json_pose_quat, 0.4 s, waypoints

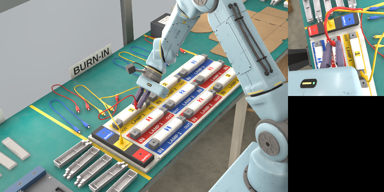R 533 33 923, 4 74 -67, 100 -6 0, 10. Base. Camera -180 797 1750, 53 -59 -61, -77 -64 -4
{"arm": {"position": [0.533, 0.033, 0.923], "rotation": [0.279, -0.665, -0.628, -0.292], "gripper": 0.010}, "base": [0.000, 0.000, 0.000]}

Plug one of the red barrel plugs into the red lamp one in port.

{"arm": {"position": [0.519, 0.042, 0.872], "rotation": [0.324, -0.631, -0.626, -0.323], "gripper": 0.000}}
